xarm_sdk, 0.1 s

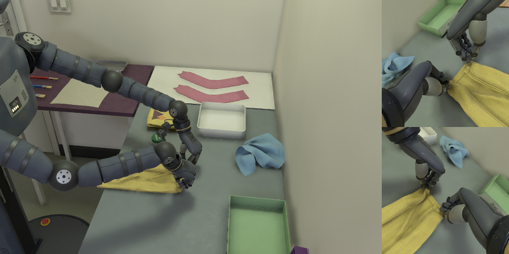R 657 5 57, -29 14 -95, 88 43 -21, 0, tips 14 45 123, 23 52 126, 3 50 125, -12 51 121, -27 53 109. L 667 106 40, -26 -14 -96, -88 43 18, 0, tips 14 -42 124, 21 -51 126, 4 -47 125, -12 -47 121, -28 -49 110. Base. Camera 804 -962 1042, -8 79 -60, 99 11 1
right.set_servo_cartesian([656.7, 5.5, 57.5, -167.8, -14.4, 113.0])
right.set_gripper_position(0)
right.move_thumb(13.8, 45.2, 122.7)
right.move_index(22.6, 52.2, 125.6)
right.move_middle(3.0, 49.8, 125.4)
right.move_ring(-12.3, 50.8, 121.1)
right.move_little(-27.1, 52.8, 108.7)
left.set_servo_cartesian([667.2, 105.5, 39.8, 169.5, -13.5, -113.7])
left.set_gripper_position(0)
left.move_thumb(13.6, -42.3, 124.5)
left.move_index(21.2, -50.8, 125.7)
left.move_middle(3.8, -47.4, 124.8)
left.move_ring(-12.4, -46.8, 121.3)
left.move_little(-27.8, -49.0, 109.6)
base.move(0.0, 0.0, 0.0)

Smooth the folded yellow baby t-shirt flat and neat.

right.move_thumb(13.9, 45.6, 122.1)
right.move_index(22.2, 50.4, 125.0)
right.move_middle(3.1, 49.9, 125.4)
right.move_ring(-12.3, 50.9, 121.1)
right.move_little(-27.0, 52.8, 108.7)
left.set_servo_cartesian([668.4, 104.7, 29.4, 171.3, -12.5, -114.1])
left.set_gripper_position(4)
left.move_thumb(16.2, -53.1, 120.5)
left.move_index(20.8, -42.4, 123.0)
left.move_middle(3.9, -46.5, 124.3)
left.move_ring(-12.4, -47.0, 121.4)
left.move_little(-27.7, -49.0, 109.6)
